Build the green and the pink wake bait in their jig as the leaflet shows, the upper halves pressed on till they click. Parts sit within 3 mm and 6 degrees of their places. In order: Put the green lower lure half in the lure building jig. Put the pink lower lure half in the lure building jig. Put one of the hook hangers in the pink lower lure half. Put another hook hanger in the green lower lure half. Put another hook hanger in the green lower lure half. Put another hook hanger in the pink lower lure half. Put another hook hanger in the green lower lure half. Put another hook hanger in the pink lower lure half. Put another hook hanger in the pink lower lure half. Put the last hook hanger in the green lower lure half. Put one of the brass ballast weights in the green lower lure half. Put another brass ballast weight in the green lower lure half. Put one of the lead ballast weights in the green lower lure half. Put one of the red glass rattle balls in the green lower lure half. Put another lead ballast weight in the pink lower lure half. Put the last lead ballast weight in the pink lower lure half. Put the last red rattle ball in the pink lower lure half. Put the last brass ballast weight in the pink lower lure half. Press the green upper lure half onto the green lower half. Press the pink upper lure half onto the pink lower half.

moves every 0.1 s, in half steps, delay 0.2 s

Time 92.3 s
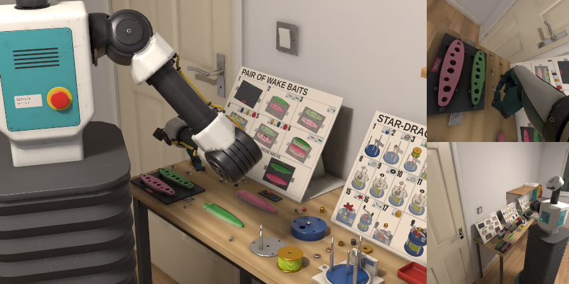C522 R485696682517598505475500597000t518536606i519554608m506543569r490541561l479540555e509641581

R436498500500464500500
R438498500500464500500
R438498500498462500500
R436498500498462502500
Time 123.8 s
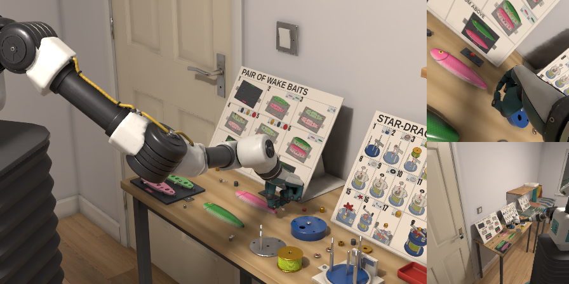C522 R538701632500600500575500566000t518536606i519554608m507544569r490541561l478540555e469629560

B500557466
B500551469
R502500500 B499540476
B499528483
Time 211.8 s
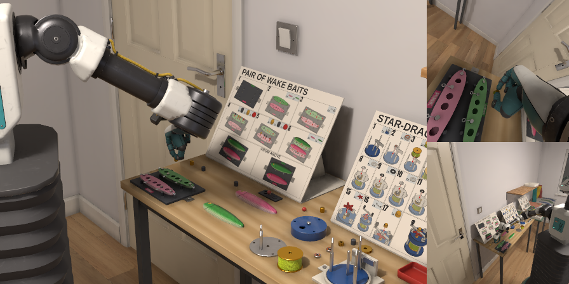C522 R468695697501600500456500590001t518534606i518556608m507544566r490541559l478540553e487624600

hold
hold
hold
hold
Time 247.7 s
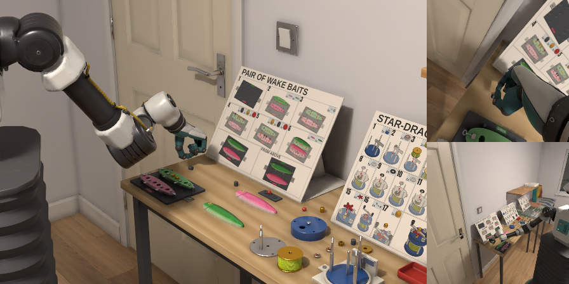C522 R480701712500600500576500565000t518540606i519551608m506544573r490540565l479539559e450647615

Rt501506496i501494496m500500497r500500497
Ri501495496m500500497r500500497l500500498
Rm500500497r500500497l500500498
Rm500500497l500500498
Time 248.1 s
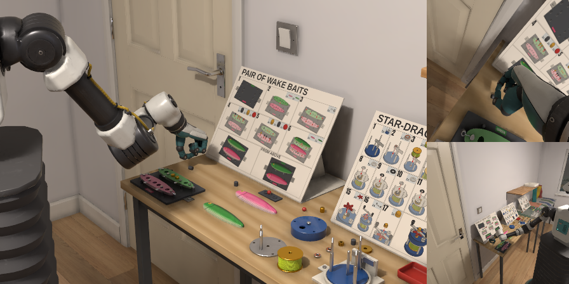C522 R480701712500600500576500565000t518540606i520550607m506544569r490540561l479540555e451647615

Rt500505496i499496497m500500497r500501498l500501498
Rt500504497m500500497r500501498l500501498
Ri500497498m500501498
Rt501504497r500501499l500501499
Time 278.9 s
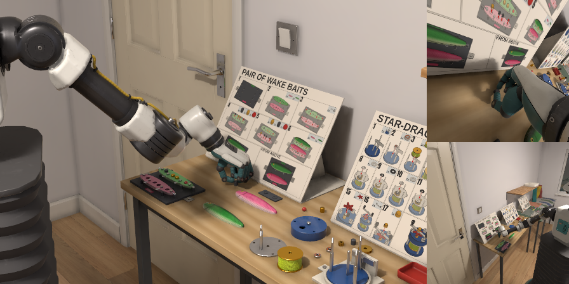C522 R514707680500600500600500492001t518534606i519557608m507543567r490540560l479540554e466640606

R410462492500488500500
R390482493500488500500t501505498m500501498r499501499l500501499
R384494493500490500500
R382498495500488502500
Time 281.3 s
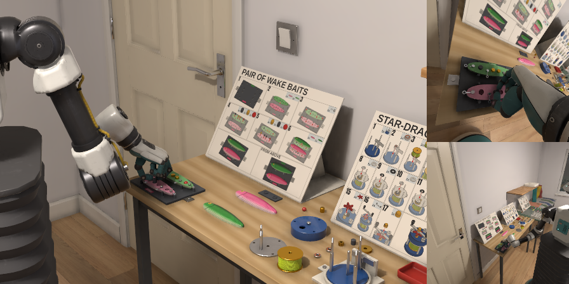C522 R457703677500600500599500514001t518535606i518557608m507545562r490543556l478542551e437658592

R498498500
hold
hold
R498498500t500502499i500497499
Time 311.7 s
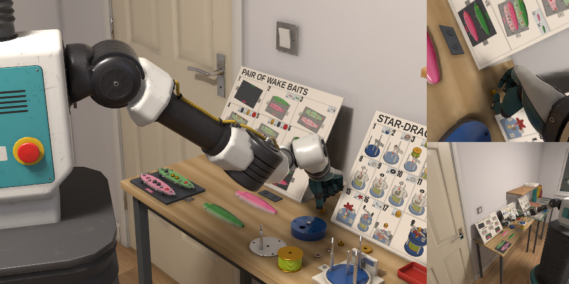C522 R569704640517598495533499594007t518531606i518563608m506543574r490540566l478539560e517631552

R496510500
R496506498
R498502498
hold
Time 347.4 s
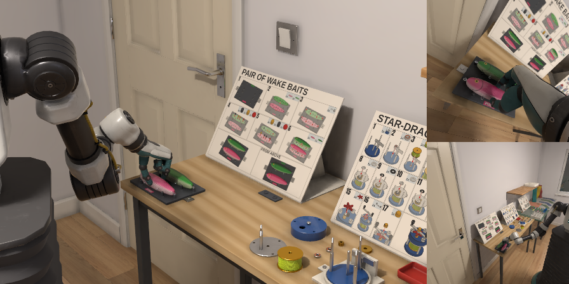C522 R458700676502600503583496556015t515525623i515565624m507545562r490543556l478542551e435652581

R496540494
hold
R496538494
R496528494
R496516494
R496508496
R496502496
R496496496
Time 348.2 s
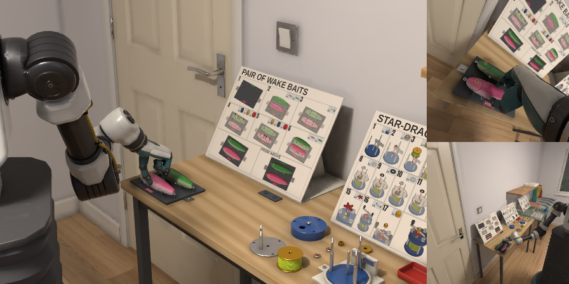C522 R458700676502600502583497556015t515525623i516565624m507545562r490543556l478542551e435652581

R496494496
R496492498
R496490498t501516496i502484495
Rt500509498i501490498r500501499
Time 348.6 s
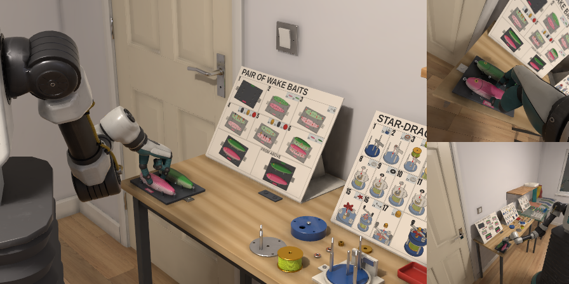C522 R458699676502600501583498556014t515526624i516565625m507545562r490543556l478542551e435653581

R498492498
hold
hold
hold
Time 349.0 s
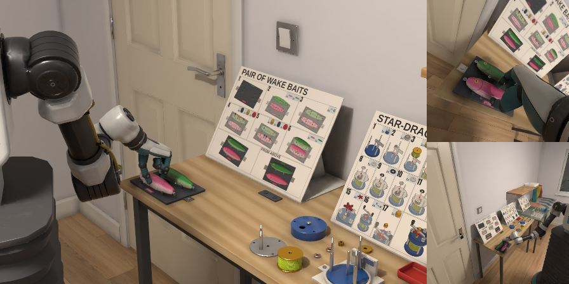C522 R458699676502600501583498556015t515525624i515566625m507545562r490543555l478542551e435653580

R498498498
R498502498
hold
hold
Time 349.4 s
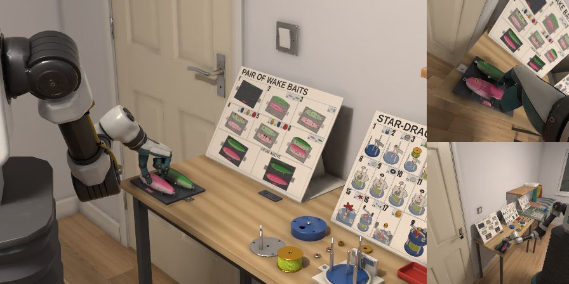C522 R458699676502600501583498556015t515525624i515566625m507545562r490543555l478542551e435653580

hold
Rt500508498i501491497
Rt500503499i500496499
Rt500499500i500501500
Rt500497500i500503500
Rt500495500i500504500
Rt500493500i500509500m500499504r500498504l500499503
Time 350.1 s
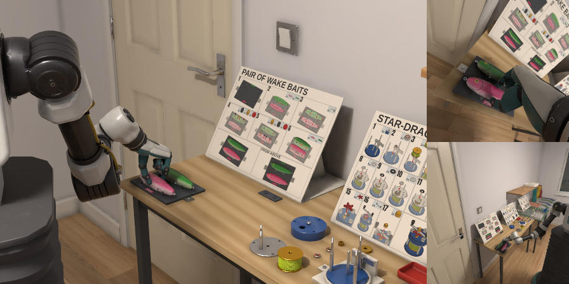C522 R458699676502600501583498556017t515524624i515567625m507545562r490543555l478542551e435653580

Rt500495500m500499506r500499503
Ri500504500r500498507l501498506
Rm499500506r500499504l500499503
R500486498m499500506l501498503
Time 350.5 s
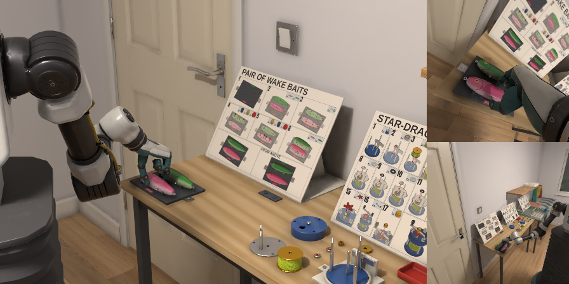C522 R458699676502600501583498556027t515518624i515576625m507544566r490542558l478541553e435653580

R500470498m500499505r500500502l501499503
R498448496
R497428492r500500502
R493410480m500500501r500500502l500500501
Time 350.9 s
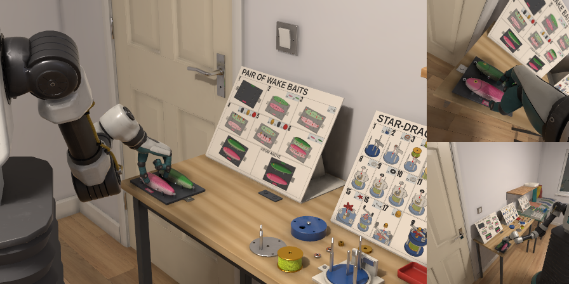C522 R458697676502600501583498556028t515517624i515576625m506544573r490541563l479539557e435653580

R488404463
R480420439498500502500r500499501
R473446418
R468470404
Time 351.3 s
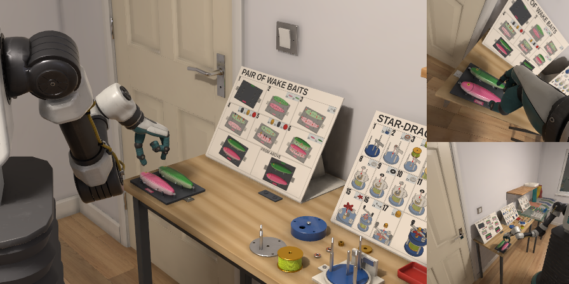C522 R457680672502600502583498556027t515517624i515576625m506543574r490541565l479539559e437653579

R466488398
R472502410498500502500
R478508435
R488508463
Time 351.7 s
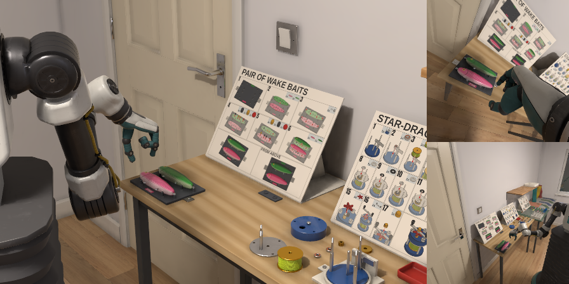C522 R451673654501600501583499556027t515517624i515576625m506543574r490540566l479539559e435659567

hold
R498500498
hold
hold
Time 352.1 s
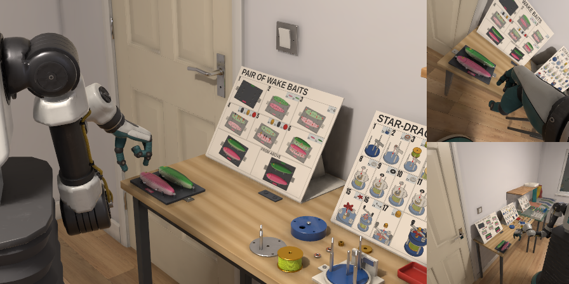C522 R448674645500600501583500556027t515517624i515576625m506543574r490540566l479539559e433661559

hold
R496496500
hold
R496498500
hold
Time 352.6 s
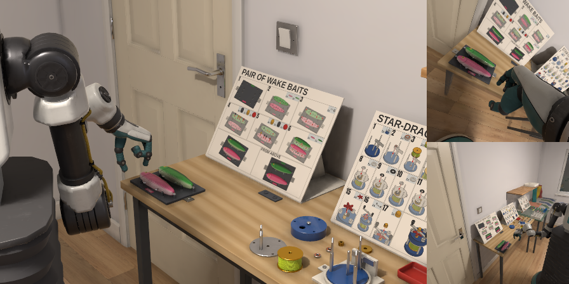C522 R448674645500600500583500556027t515517624i515576625m506543574r490540566l479539559e433661559

hold
hold
hold
hold
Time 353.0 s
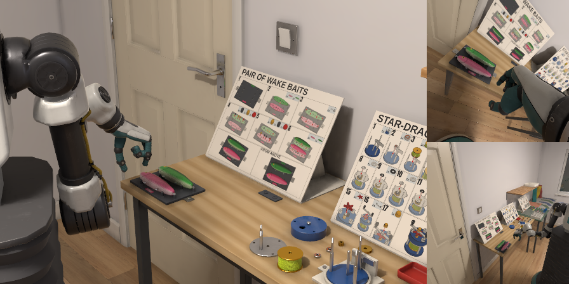C522 R448675645500600500583500556027t515517624i515576625m506543574r490540566l479539559e432661559

hold
hold
hold
hold
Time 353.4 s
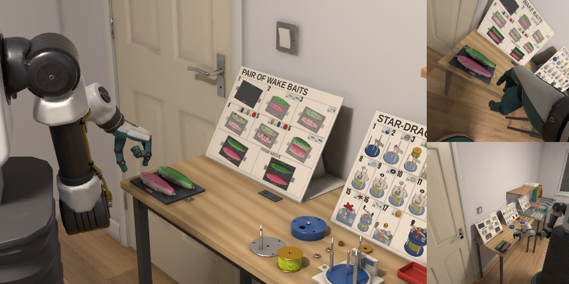C522 R448675645500600500583500556027t515517624i515576625m506543574r490540566l479539559e432661559

done
